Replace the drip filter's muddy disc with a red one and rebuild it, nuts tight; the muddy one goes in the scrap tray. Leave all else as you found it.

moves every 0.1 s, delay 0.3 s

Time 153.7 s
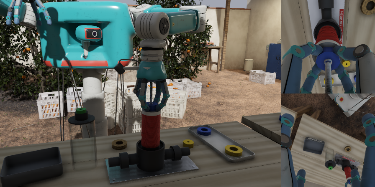C515 R404489456500600501600500494126t500427623i572500623m500572623r428500623e334453469 L508548400500600500422500562029t500521622i521500622m500479622r479500622e546486461

L500496500499558501500
L500496500499557501500e501497501
L500496500500558501500e499496499
L500496500500558501500e499498499
L500496500499558501500e501499501
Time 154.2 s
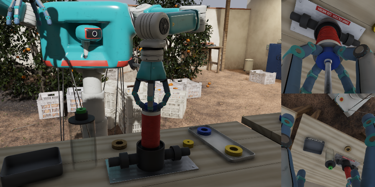C515 R404489456500600501600500494126t500427623i572500623m500572623r428500623e334453469 L509548400500600500521500598029t500521622i521500622m500479622r479500622e546486461

L499496500499558501500e499499499
L499496500500558501500e499500500
L499496501500558501500e499499499
L499496501499558501500e500498499
L499496501499559501500e501498501
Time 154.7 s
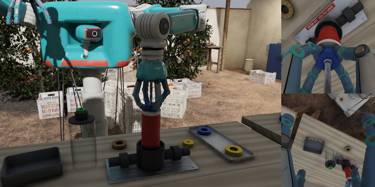C515 R404489456500600501600500494126t500427623i572500623m500572623r428500623e334453469 L509548400500600500597500526029t500521621i521500622m500479622r479500622e546485461

L499496501500561500500e498500499
L499496501500561500500t500472480i459500465e499499500
L498496503500561501500t500475483m500543465e499499499
L501497503500561500500t500473482m500543463r537500469e500499500
L500498504500562500500t500475483i457500463m500543464r538500468
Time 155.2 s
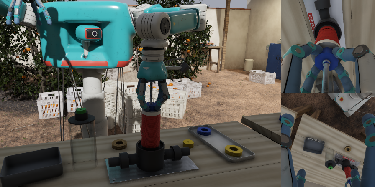C515 R404489456500600501600500494126t500427623i572500623m500572623r428500623e334453469 L509548399500600499576500435029t500518620i521500622m500476622r479500622e546485461

L501498506500558500500t500477484
L504498503499537500500i456499464m501544464r535499471
Lt500473482i453499461m501542464r534499472
Lt500476483i456499462m501544464r536499470
L504498503500503500500i456499463m501544464r537499470
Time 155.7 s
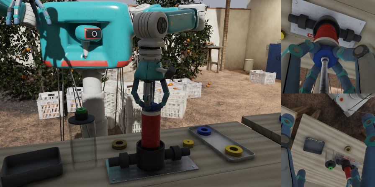C515 R404489457500600500600500494126t500427623i572500623m500572623r428500623e334453469 L507547400500600500469500405028t500519621i526500623m500478622r484500620e546485461

Li457499463m502544464r537499470
Lt500481489i463499475m502537476r530499480
Lt500493497i485499494m501515494r512499495
Lt500501500i501500500m500500501r499500500
L503497503t500502500i502500500m500498500r499500500
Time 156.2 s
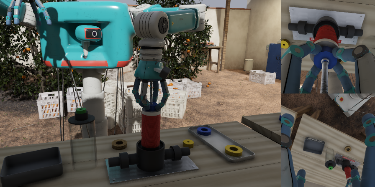C515 R404489456500600501600500494126t500427623i572500623m500572623r428500623e334453469 L508547399499600500459500409028t500517620i523500622m500476622r482500621e546485461

L503496503500501499500t500503500i503500500m500498500r498500500
L503487503500496499500t500503499i503500499m500497499r498500499
L502476502500489500500t500514501i512500500m500489500r486500500
L501464501500475500500t500525502i520500501m500481500r475500500
L498458502501462499500t500528502i525500501m500476500r472500501e499478499
L487461503501455499500m500482500e492479495
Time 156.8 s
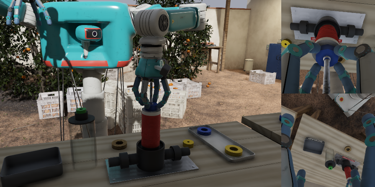C515 R404489456500600501600500494126t500427623i572500623m500572623r428500623e334453469 L508546400500600500458500409035t500522621i526500623m500473623r477500622e547484461

L473470504502453499500e484485491
L456489504502452499500
L445507503501451498500r498500500
L440518501500451498500
L441521499499453499500
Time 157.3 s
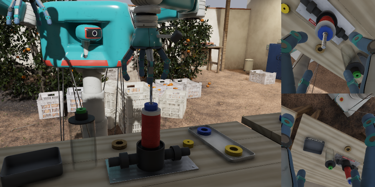C515 R404489456500600500600500494126t500427623i572500623m500572623r428500623e334453469 L502525401500600501528501404089t500551623i551500623m500449623r449500623e544474459

L444521499498458500500e457510487
L449518500499465500500
L463515500499476500500
L478513501499486500500
L491506501500493500500
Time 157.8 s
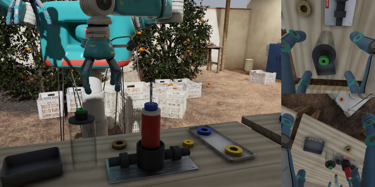C515 R404489456500600501600500494126t500427623i572500623m500572623r428500623e334453469 L471535400500600501592500460091t500552623i553500623m500448623r448500623e522479451

hold
hold
L500509500t500495500i496500500m500504500r505500500
L499521500t500487500i488500500m500512500r512500500
L499526500r513500500
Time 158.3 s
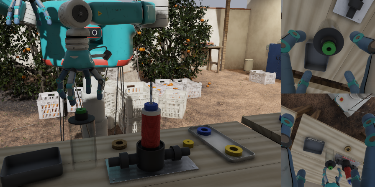C515 R404489456500600501600500494126t500427623i572500623m500572623r428500623e334452469 L459540400500600500599500485091t500552623i553500623m500448623r448500623e512482450

L499523500i488500500m500512500r512500500
L499517500t500492500i488500500m500512500r512500500
L499511500t500489500i488500500m500512500r512500500
L500505500t500489500i488500500m500512500r512500500
Lt500488500i488500500m500513500r512500500
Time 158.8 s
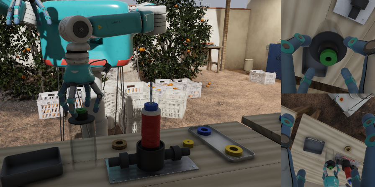C515 R404489456500600501600500494126t500427623i572500623m500572623r428500623e334452469 L459551400500600500599500485068t500540623i542500623m500459623r459500623e510488450

Lt500488500i487500500m500512500r512500500
Lt500495499i492500498m500508498r507500498
Lt500484493i476500489m500523489r523500489
L500498501t500476486i465500477m500535477r533500478
Lm500533478
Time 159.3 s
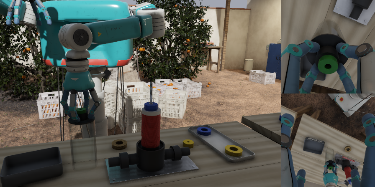C515 R404489456500600501600500494126t500427623i572500623m500572623r428500623e334452469 L459554399500600500599500485036t500525623i525500624m500475624r475500623e509490450

Lt500477487
Lr531500480
hold
hold
L500497501
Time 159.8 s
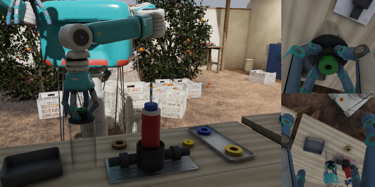C515 R404489456500600501600500494126t500427623i572500623m500572623r428500623e334452469 L459554399500600500599500485029t500521622i522500622m500479622r480500622e509490450

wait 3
L500491501
L501484501
L502476500500499500500
L504469501500497500500t500476485i465500476m500534476r533500478
L510457500500495500500t500473483i462500472m500537472r536500474
L517449499500494500500t500470480i459500467m500540467r539500469e517471501
